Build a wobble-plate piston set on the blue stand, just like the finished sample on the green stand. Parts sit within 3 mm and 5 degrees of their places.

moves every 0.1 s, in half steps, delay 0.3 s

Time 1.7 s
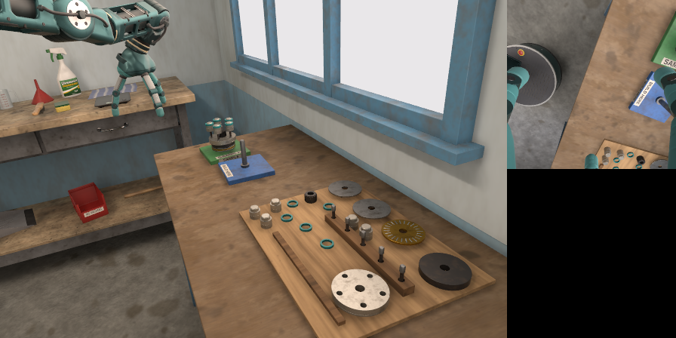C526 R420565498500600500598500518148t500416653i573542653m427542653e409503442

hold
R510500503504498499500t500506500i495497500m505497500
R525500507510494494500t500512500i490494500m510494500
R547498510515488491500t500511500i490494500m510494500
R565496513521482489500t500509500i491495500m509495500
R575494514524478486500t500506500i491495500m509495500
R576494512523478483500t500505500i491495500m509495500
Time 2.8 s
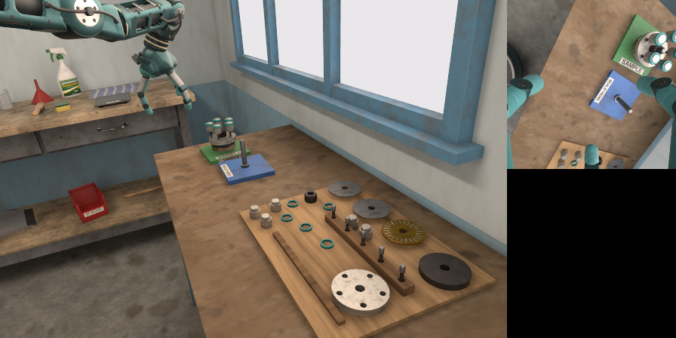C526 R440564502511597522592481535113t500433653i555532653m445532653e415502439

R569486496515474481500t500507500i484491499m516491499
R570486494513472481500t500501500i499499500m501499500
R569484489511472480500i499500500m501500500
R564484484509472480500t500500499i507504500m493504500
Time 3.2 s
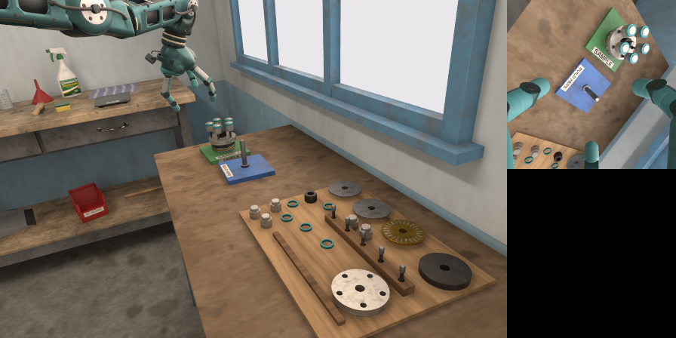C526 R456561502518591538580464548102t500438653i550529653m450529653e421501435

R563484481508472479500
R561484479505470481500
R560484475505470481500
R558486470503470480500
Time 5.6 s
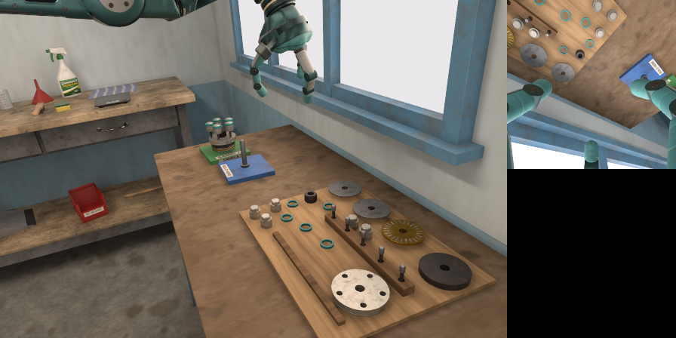C526 R517547437505596527448479583099t500442652i550529653m450529653e447497406

R518484422475482502500
R512488439481486501500
R508492463487492501500
hold
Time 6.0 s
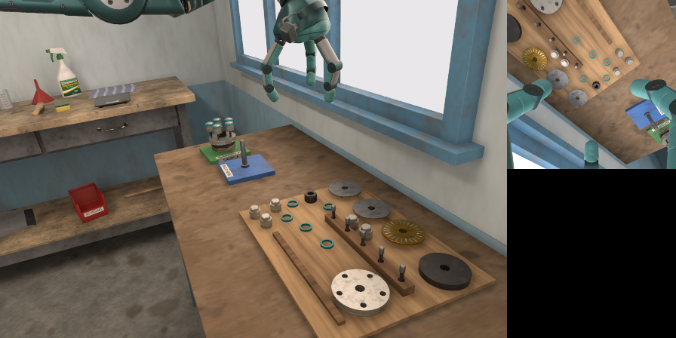C526 R522544417501600508435495575099t500442652i550529653m450529653e450496401

hold
hold
hold
B501500500
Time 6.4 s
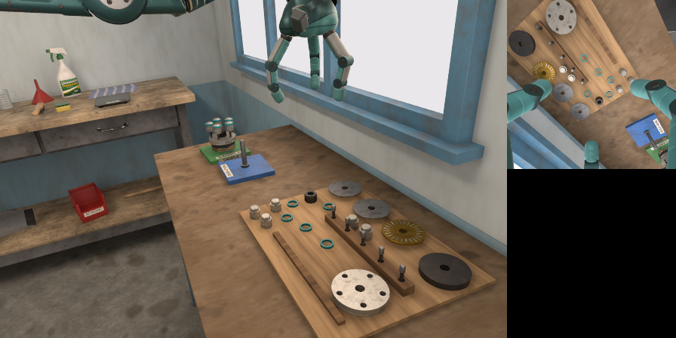C526 R523543410500600500431500572099t500442652i550529653m450529653e451496399

B509500503
B524500508
B539500513
B550501516
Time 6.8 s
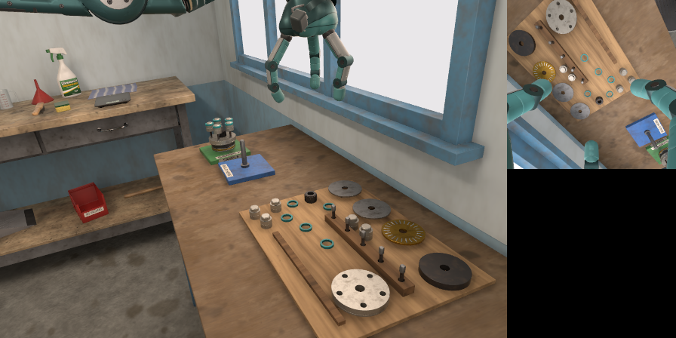C526 R523543411500600500431500572099t500442652i550529653m450529653e451496399

B555501519
B556501518
B552501516
B544501513
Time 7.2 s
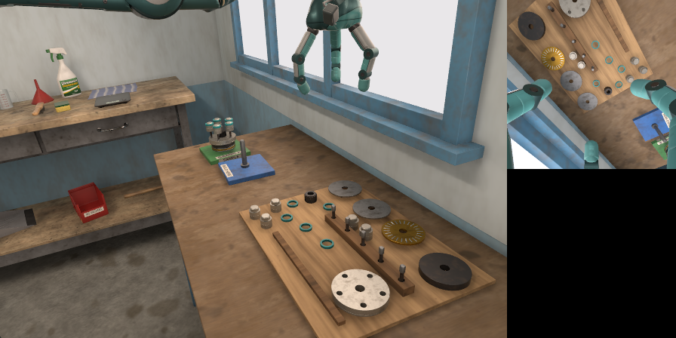C526 R539543421500600500428500570099t500442652i550529653m450529653e464496405

B531500509
B515500504
hold
hold
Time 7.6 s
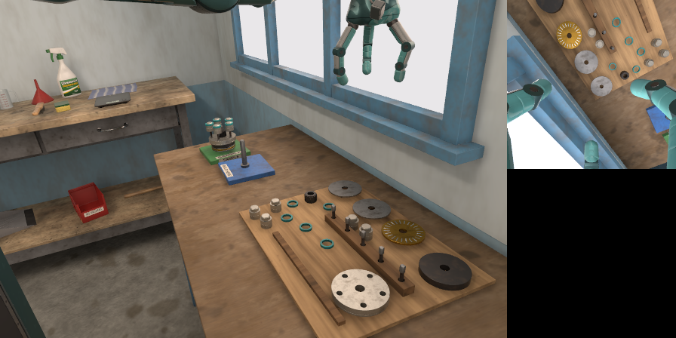C526 R557543434500600500425500566099t500442652i550529653m450529653e484496415

hold
hold
hold
hold
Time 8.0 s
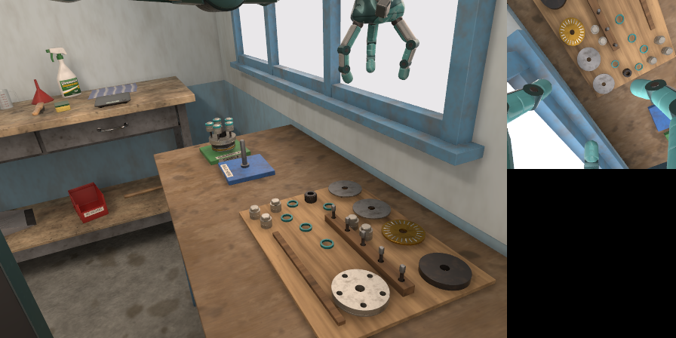C526 R558542435500600500425500566099t500442652i550529653m450529653e488496417

hold
hold
hold
R498502499
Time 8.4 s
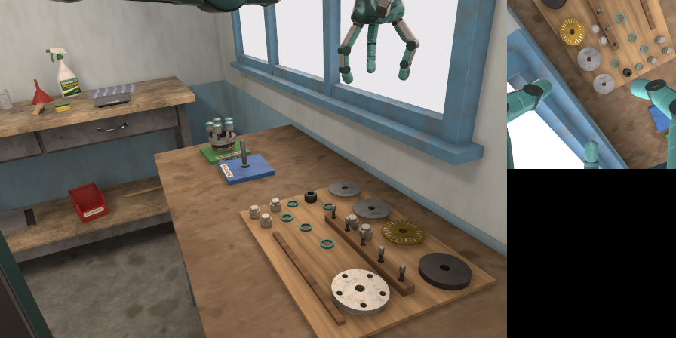C526 R559543435500600500425500566099t500442652i550529653m450529653e487496417

R502512501e500510500
R502522501e500518500
R500528500e500528500
R500534500e500534500
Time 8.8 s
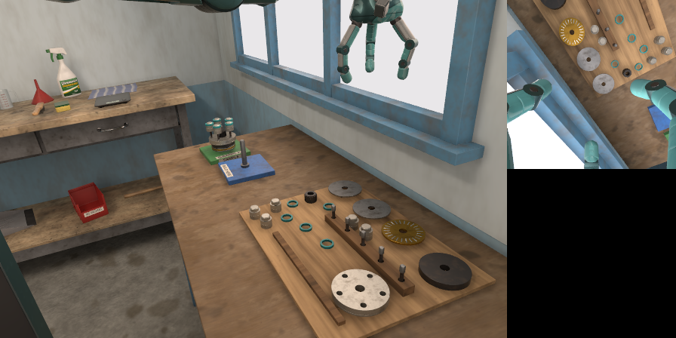C526 R558543435500600500425500566099t500442652i550529653m450529653e487497417

R498542499e500540500
R500544500e500540500
R502544501e500540500
R500544500e500542500
